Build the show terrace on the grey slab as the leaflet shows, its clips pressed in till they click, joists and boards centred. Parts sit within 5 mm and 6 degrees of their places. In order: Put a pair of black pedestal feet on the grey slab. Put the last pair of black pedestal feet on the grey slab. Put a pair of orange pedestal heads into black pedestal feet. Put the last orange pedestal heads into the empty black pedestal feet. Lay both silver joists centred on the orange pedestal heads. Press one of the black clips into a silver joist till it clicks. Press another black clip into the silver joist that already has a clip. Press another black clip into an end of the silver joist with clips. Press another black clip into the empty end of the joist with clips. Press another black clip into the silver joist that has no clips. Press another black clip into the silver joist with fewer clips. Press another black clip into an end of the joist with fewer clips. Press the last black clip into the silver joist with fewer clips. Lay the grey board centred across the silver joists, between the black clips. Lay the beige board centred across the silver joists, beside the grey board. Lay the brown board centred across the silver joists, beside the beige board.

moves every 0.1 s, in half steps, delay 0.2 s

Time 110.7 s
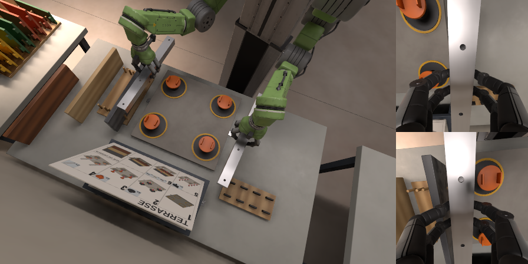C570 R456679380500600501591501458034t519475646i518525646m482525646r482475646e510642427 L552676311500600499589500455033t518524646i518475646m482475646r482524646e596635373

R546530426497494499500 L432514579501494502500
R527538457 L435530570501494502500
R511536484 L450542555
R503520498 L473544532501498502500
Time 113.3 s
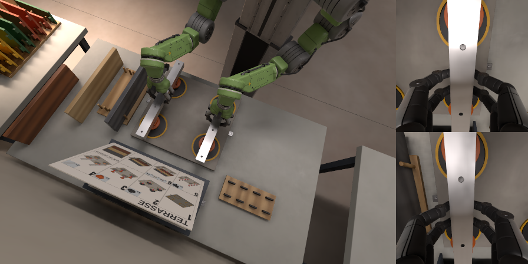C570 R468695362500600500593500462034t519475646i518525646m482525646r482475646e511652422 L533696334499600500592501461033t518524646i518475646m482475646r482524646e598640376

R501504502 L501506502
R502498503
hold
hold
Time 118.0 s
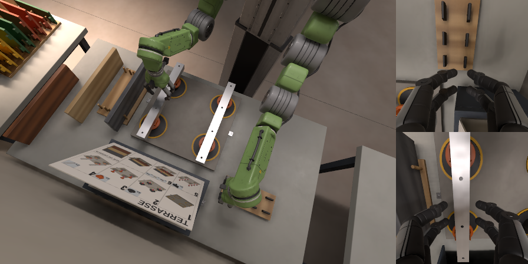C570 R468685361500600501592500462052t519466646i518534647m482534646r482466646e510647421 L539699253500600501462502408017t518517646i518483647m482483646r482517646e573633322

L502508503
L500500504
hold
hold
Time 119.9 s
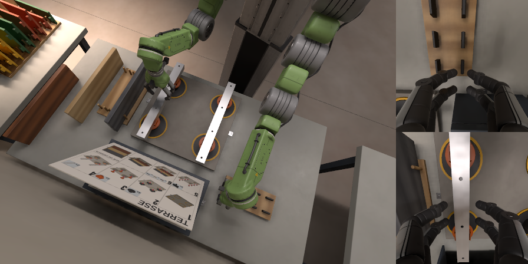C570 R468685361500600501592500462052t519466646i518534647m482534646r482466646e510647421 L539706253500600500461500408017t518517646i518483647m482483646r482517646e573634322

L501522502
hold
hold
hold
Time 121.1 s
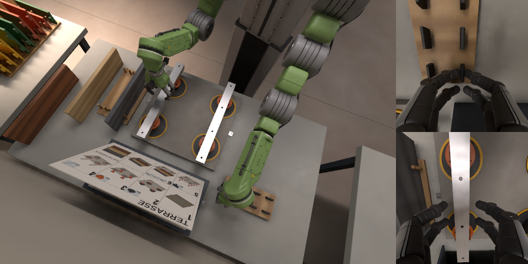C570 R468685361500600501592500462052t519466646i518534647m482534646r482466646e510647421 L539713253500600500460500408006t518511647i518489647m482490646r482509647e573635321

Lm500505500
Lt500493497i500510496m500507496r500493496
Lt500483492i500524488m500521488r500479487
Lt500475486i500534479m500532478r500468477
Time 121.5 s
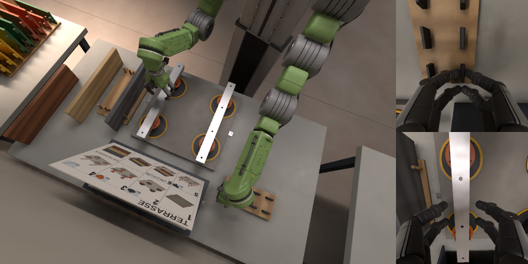C570 R468685361500600501592500462052t519466646i518534647m482534646r482466646e510647421 L539713253500600500460500408006t518512646i518490646m482493647r482506647e573635321

L499482503t500474485i500536477m500533477r500466476
L499452503
L498424508r500467477
L497404518
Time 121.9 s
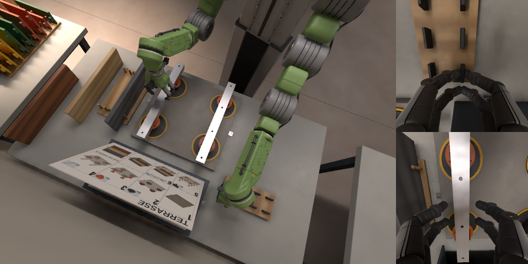C570 R468685361500600501592500462052t519466646i518534647m482534646r482466646e510647421 L539709253500600500460499408002t518510646i518492646m482494645r482504645e573635322

L492400536
L483408556
L476424574
L473444588
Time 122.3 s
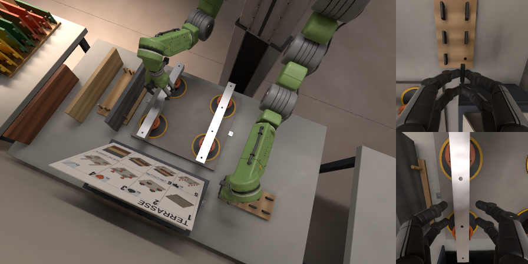C570 R468685361500600501592500462052t519466646i518534647m482534646r482466646e510647421 L538691258499600499460499408002t518510646i518492646m482494645r482504645e574635326

L471464599
L468480606503498498500
L467490609
L467500609e508514561
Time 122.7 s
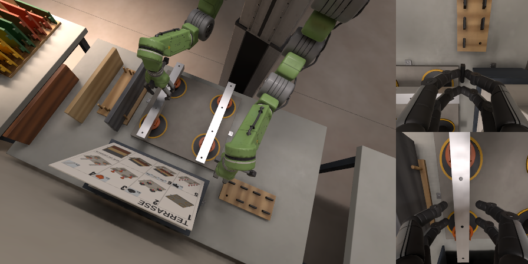C570 R468685361500600501592500462052t519466646i518534647m482534646r482466646e510647421 L532680277500600498460498408002t518510646i518492646m482494645r482504645e574637338

L469504607503500501500e509516558
L469506607e511508555
L468506606
L468506606
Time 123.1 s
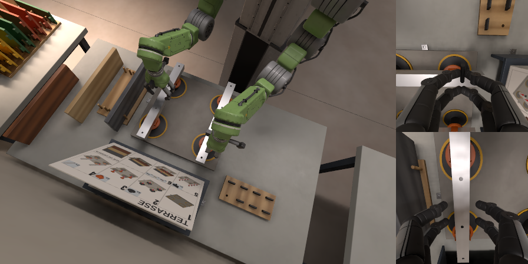C570 R468685362500600501592500462052t519466646i518534647m482534646r482466646e510647421 L525680300500600499461499408002t518510646i518492646m482494645r482504645e576640352

L474508590503498501500
L482510561
L489510535
L496506517
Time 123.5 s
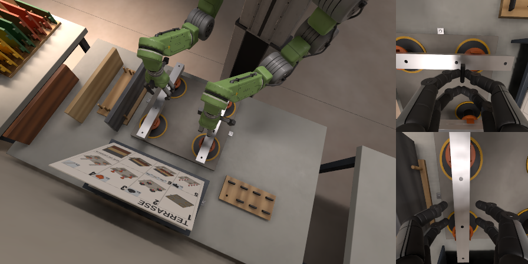C570 R468685362500600501592500462052t519466646i518534647m482534646r482466646e510647421 L518682321500600499462499408002t518510646i518492646m482494645r482504645e579641363

hold
hold
hold
hold
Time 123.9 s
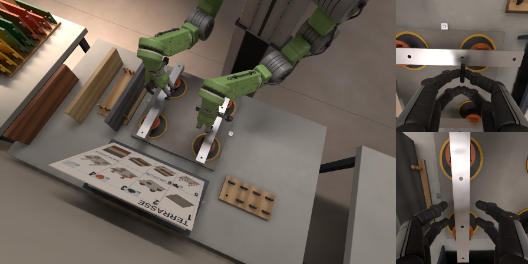C570 R468685361500600501592500462052t519466646i518534647m482534646r482466646e510647421 L517683323500600500462500408002t518510646i518492646m482494645r482504645e580641364

hold
hold
L503500501
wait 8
L511506498498500501500
L520510494
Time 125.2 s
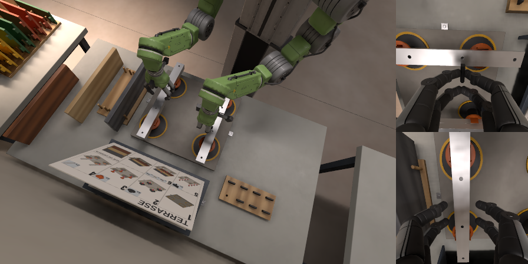C570 R468685362500600501592500462052t519466646i518534647m482534646r482466646e510647421 L517683323500600500462500408002t518510646i518492646m482494645r482504645e580641364

L522512493498498504500
L522512493498498504500
L515514498
L504512500
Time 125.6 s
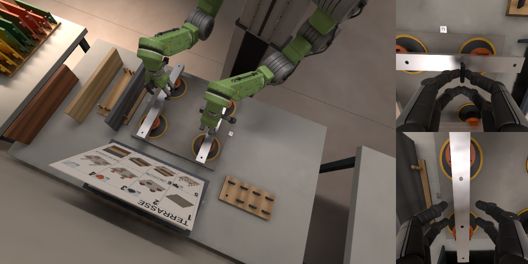C570 R468685362500600501592500462052t519466646i518534647m482534646r482466646e510647421 L522686322498600499463498407002t518510646i518492646m482494645r482504645e583644366

L500514500
L500514500
L501508502
hold
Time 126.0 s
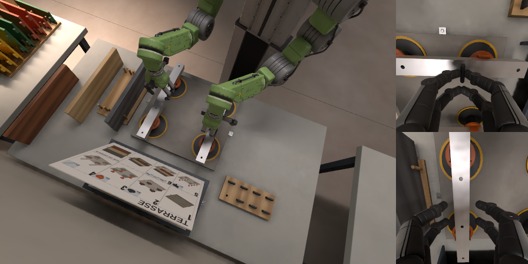C570 R468685362500600501592500462052t519466646i518534647m482534646r482466646e510647421 L522689321498600499463498407002t518510646i518492646m482494645r482504645e584646366

hold
hold
L501502502
L501508502
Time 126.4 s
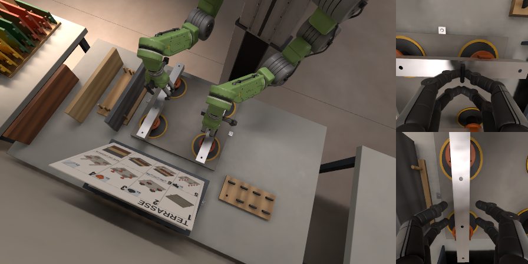C570 R468685362500600501592500462052t519466646i518534647m482534646r482466646e510647421 L522689321498600498463498407002t518510646i518492646m482494645r482504645e584646366

L501510502
L501512502
L501514502
L503514501t501476486i499536476
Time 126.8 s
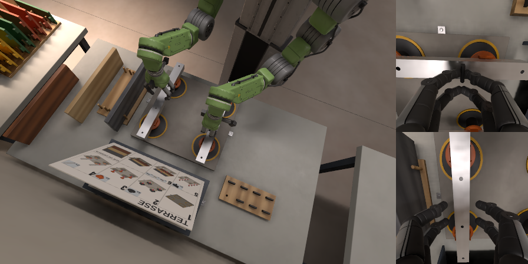C570 R468685362500600501592500462052t519466646i518534647m482534646r482466646e510647421 L522692321498600498463498407002t518509646i518492646m482494645r482504645e584647366

L503516501
hold
hold
L503514501
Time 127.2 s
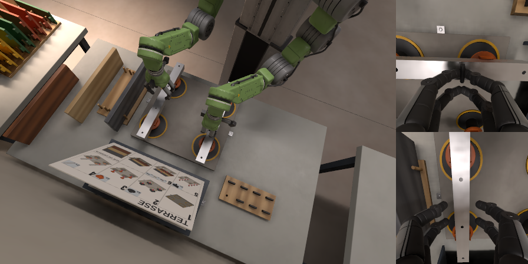C570 R468685362500600500592500462052t519466646i518534647m482534646r482466646e510647421 L522692321498600498463497407001t518509645i518492645m482494645r482504645e584647366

hold
L503514501501500502500
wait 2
L503498501t500488494i500520490m500518490r500482490
L503496501t500499500i500501500m500501500r500499500
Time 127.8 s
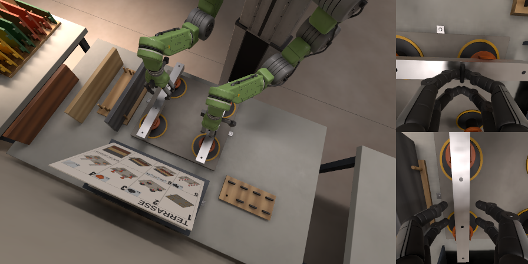C570 R468685362500600500592500462052t519466646i518534647m482534646r482466646e510647421 L522692321498600497463497407001t519509645i518492645m482494645r482504645e584647366

L503498501t500500499i500499500m500499500r500501500
Lt500501500i500499500m500499500r500501500
L502498503t500502499i500499499m500499499r500501499
L503492501t500502500i500498500m500498500r500502500
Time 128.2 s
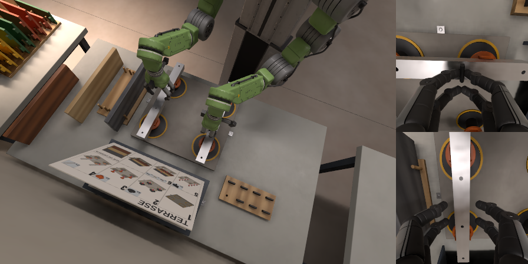C570 R468685361500600501592500462052t519466646i518534647m482534646r482466646e510647421 L522692321498600498463497407006t518511646i518489646m482492646r482506646e585647366

L504470495t500506500i500495500m500493500r500508500
L508450483m500493501r500509501
L521454451t500503501i500496501m500494501
L536470418502500499500t500500501r500504501
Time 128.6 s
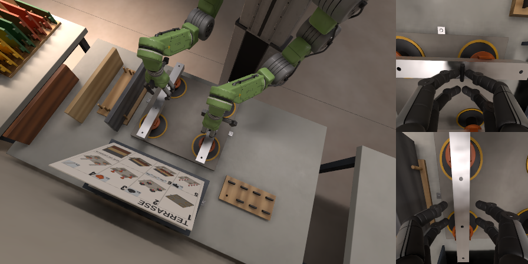C570 R468685362500600501592500462052t519466646i518534647m482534646r482466646e510647421 L522689321497600498463497407011t518514646i518487646m482490646r482509646e584646366

L542486402502502499500r500502500
L543496399m500499500
L546500400499500498500m500499500r500501500
L546500400499500498500
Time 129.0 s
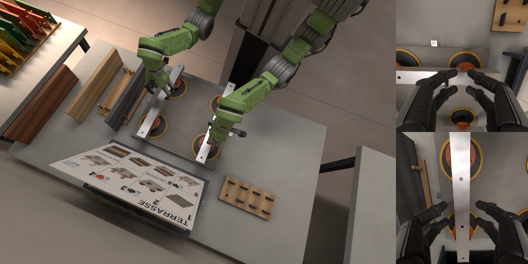C570 R468685362500600500592500462052t519466646i518534647m482534646r482466646e510647421 L530682303498600500462499408017t518517647i518483647m482484647r482516646e581641356

L544500401499502498500
L543500399499502498500
L543504399
L543510399
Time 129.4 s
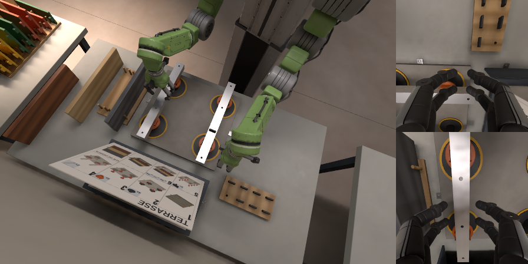C570 R468685361500600500592500462052t519466646i518534647m482534646r482466646e510647421 L538682283498600500461500408017t518517647i518483647m482483647r482517646e580640346

L542522402499500498500
L539534409499502498500
L533554425
L526570441
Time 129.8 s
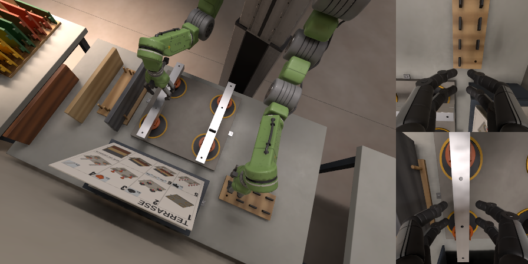C570 R468685361500600500592500462052t519466646i518534647m482534646r482466646e510647421 L548686258500600502461502408017t518517647i518483647m482483647r482517646e579634326

L515566467
L506550487
L500528500
hold
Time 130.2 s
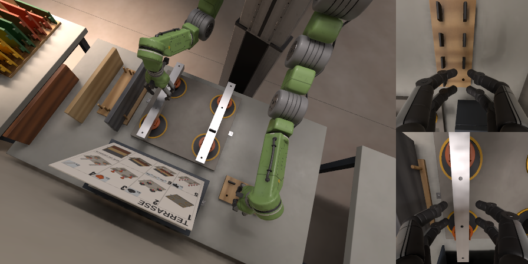C570 R468685361500600501592500462052t519466646i518534647m482534646r482466646e510647421 L553700247500600502460502408017t518517647i518483647m482483647r482517646e579632319

L498502504
hold
hold
hold
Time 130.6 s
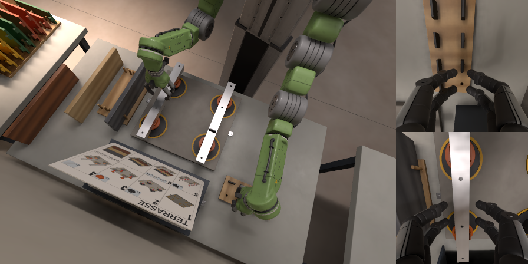C570 R468685362500600501592500462052t519466646i518534647m482534646r482466646e510647421 L553702247500600501460501408017t518517647i518483647m482483647r482517646e579633319

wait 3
L500496504
hold
hold
L499498503
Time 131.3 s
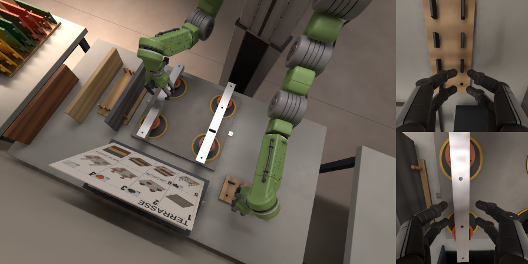C570 R468685361500600501592500462052t519466646i518534647m482534646r482466646e510647421 L553702247500600501460501408017t518517647i518483647m482483647r482517646e579633319

hold
L499502503
L499524503
L500544504499498498500
L499548503
L501540502
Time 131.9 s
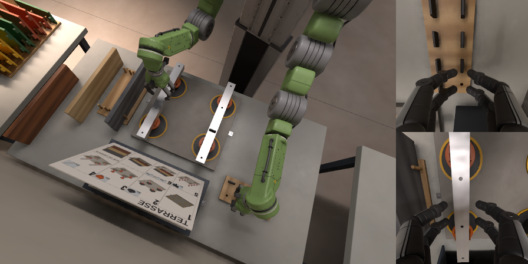C570 R468685361500600501592500462052t519466646i518534647m482534646r482466646e510647421 L553706247500600501460501408017t518517647i518483647m482483647r482517646e579633319

L501522502498500501500
hold
hold
hold
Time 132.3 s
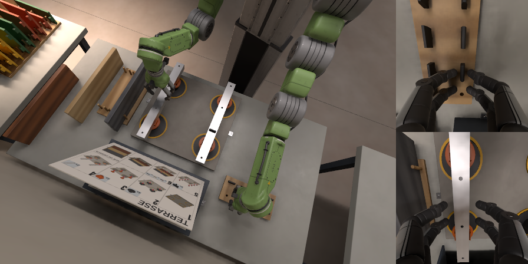C570 R468685361500600501592500462052t519466646i518534647m482534646r482466646e510647421 L553714247500600501461501408017t518517647i518483647m482483647r482517646e579633318

Lt500495500i500505500m500505500r500495500
hold
Lt500495500i500506500m500505500r500495500
Lt500495500i500506500m500505500r500495500
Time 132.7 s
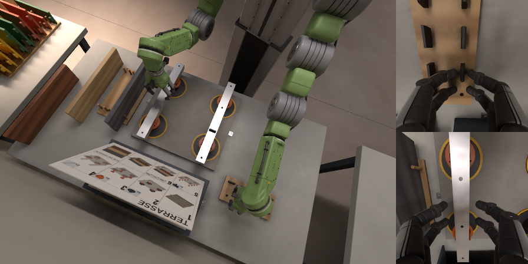C570 R468685361500600501592500462052t519466646i518534647m482534646r482466646e510647421 L553714247500600500461500408015t518516647i518484647m482484647r482516647e579633318

Lt500495500i500506500m500505500r500495500
Lt500500499i500501499m500505500r500495500
Lt500501499m500505500r500495500
Lt500492497i500511496m500507497r500493497
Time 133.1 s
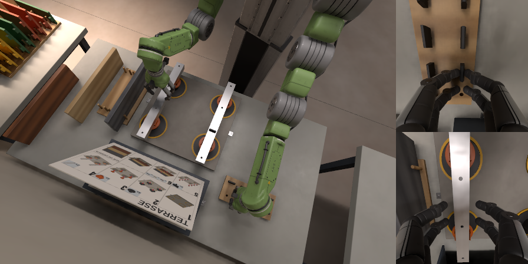C570 R468685361500600501592500462052t519466646i518534647m482534646r482466646e510647421 L553713247500600500461500408005t518510647i518489648m482491647r482509647e579633318

Lt500481492i500525488m500520488r500480488
Lt500474486i500536478m500532478r500469478
L501482502t500473484i500539474m500533476r500467476
L500454504m500532477r500468477
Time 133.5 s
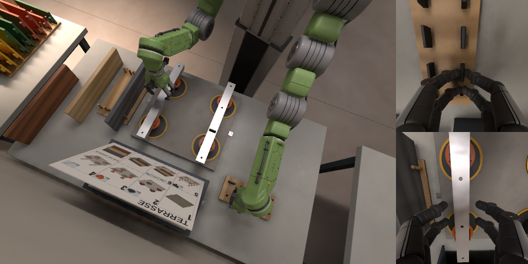C570 R468685361500600501592500462052t519466646i518534647m482534646r482466646e510647421 L553714247500600500461500408002t518509646i518490647m482495645r482505645e579633318

L500426512
L497406521r500468478
L492404540
L488412560e501514539
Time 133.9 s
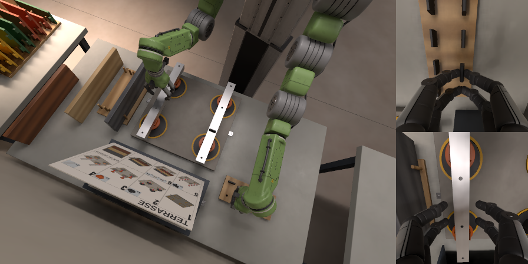C570 R468685361500600501592500462052t519466646i518534647m482534646r482466646e510647421 L553705248500600500461500408002t518509646i518491647m482495645r482505645e579634320

L484428579
L481446593
L479462601
L477476605
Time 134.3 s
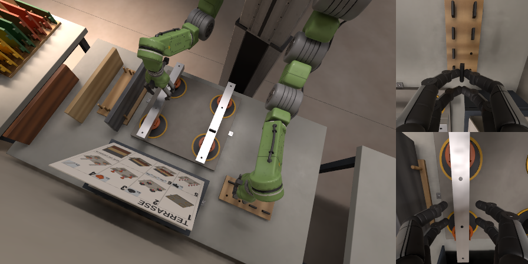C570 R468685361500600501592500462052t519466646i518534647m482534646r482466646e510647421 L550685262500600499461499408002t518508646i518491647m482495645r482505645e581638334

L476486608
L477494609
L477500609
L477504609
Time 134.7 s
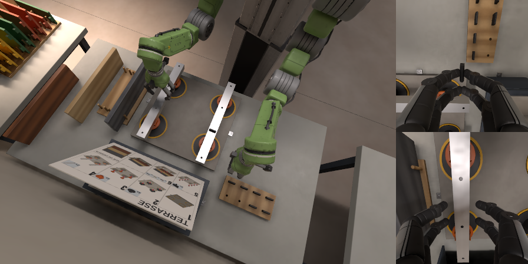C570 R468685362500600501592500462052t519466646i518534647m482534646r482466646e510647421 L545680284500600499461499408002t518508646i518491647m482495645r482505645e583641350

L477504609
L477504609
L477506609
Re499502498 L477506609e532482551
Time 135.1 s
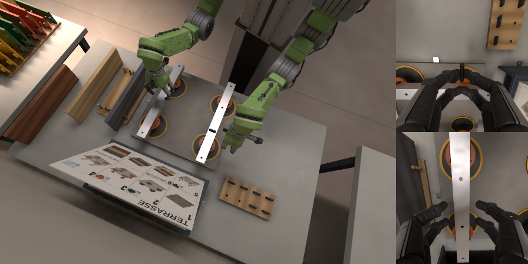C570 R468685362500600501592500462052t519466646i518534647m482534646r482466646e510647421 L540680307500600499461499408002t518508646i518491647m482495645r482505645e589641365

L477506609
L479506608
L479506608
L478504604
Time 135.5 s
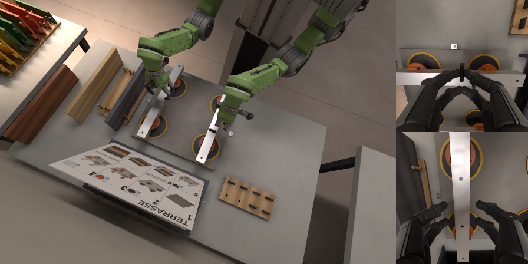C570 R468685362500600501592500462052t519466646i518534647m482534646r482466646e510647421 L535681328500600499461499408002t518508646i518491647m482495645r482505645e594639373

L483506589
L489510561
L494510535
L497506518
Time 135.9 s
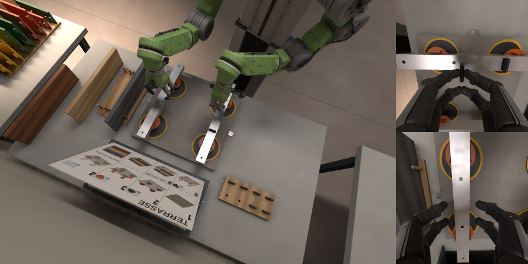C570 R468685362500600501592500462052t519466646i518534647m482534646r482466646e510647421 L530682350500600499461499408002t518508646i518491647m482495645r482505645e600638378

hold
hold
hold
hold
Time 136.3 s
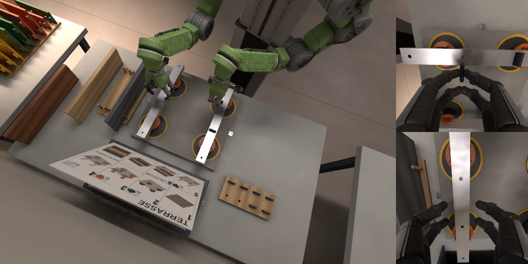C570 R468685361500600501592500462052t519466646i518534647m482534646r482466646e510647421 L529683353500600500461500408002t518508646i518491647m482495645r482505645e600638378

hold
L502502499
hold
hold
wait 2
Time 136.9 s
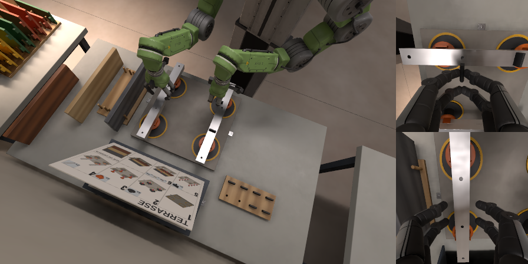C570 R468685362500600501592500462052t519466646i518534647m482534646r482466646e510647421 L530683353500600500461500408002t518508646i518491647m482495645r482505645e600638378

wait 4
L511504498
L520508494503500501500
L523512492
L521512492503498501500
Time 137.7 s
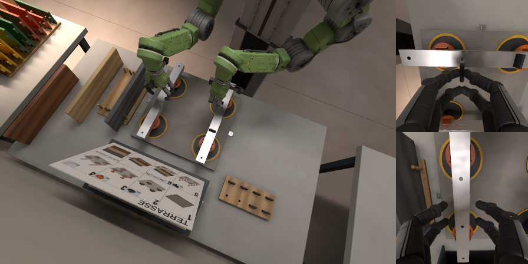C570 R468685362500600501592500462052t519466646i518534647m482534646r482466646e510647421 L531684353500600501461501408002t518508646i518491647m482495645r482505645e602639378

L514512496
L504512500
L500514500
L501514502e497516499
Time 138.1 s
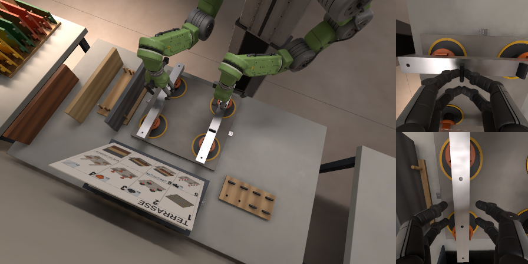C570 R468685362500600501592500462052t519466646i518534647m482534646r482466646e510647421 L534687351500600503462502408002t518508646i518491647m482495645r482505645e604640379

L501508502e499514498
Le500504500
hold
hold
